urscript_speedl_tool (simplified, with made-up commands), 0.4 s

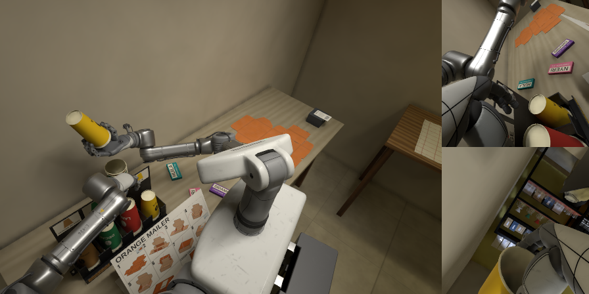R -365 667 712, -35 -88 -33, -51 47 -72, 66, tips 12 10 134, 25 92 135, 7 93 136, -11 90 131. L -257 895 619, -14 98 12, -42 5 -91, 77, tips 11 -4 134, 26 -97 136, 8 -98 136, -11 -43 71. Base. Camera 1164, 9 69 72, 99 -12 0

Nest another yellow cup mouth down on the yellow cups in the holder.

right: speedl(in_tool([0.000, 0.000, 0.000, 0.00, 0.00, 0.00]), a=5)
right: rq_move(131)
right: set_thumb([-0.001, 0.003, 0.000])
right: set_index([0.000, 0.000, 0.000])
right: set_middle([0.000, 0.000, 0.000])
right: set_ring([0.000, 0.000, 0.000])
left: speedl(in_tool([0.003, 0.001, -0.025, 0.00, 0.00, 0.00]), a=5)
left: rq_move(34)
left: set_thumb([-0.003, 0.016, 0.000])
left: set_index([0.000, -0.019, 0.000])
left: set_middle([-0.001, -0.019, 0.000])
left: set_ring([0.000, 0.000, 0.000])
set_base([0.000, 0.000, 0.000])
